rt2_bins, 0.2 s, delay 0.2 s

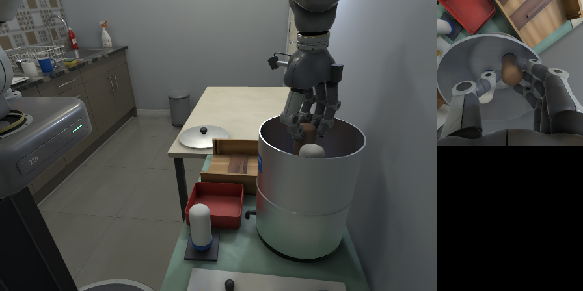R 649 206 276, 5 5 -100, 68 73 7, 41, tips 0 -29 175, 30 19 175, 0 35 179, -30 18 175. Base. Camera 537 -371 547, -14 86 -49, 99 13 -4

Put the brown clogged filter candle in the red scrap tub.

0 129 128 128 127 127 206 212 128 128 128 128 128 128 128 128 128 128 128 128 128 128 128
